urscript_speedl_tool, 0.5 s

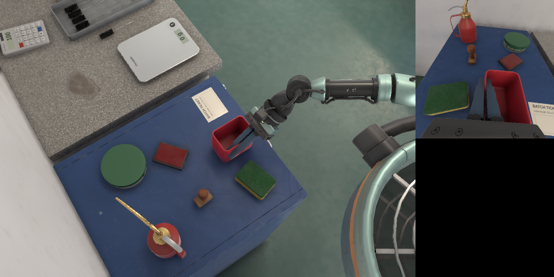R 67 951 371, -64 64 -42, -55 0 83, 3. Camera 1020, 0 92 40, 100 0 0

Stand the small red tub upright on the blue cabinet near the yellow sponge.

speedl(in_tool([-0.009, -0.001, 0.007, -0.02, 0.01, 0.01]), a=5)
rq_move(186)
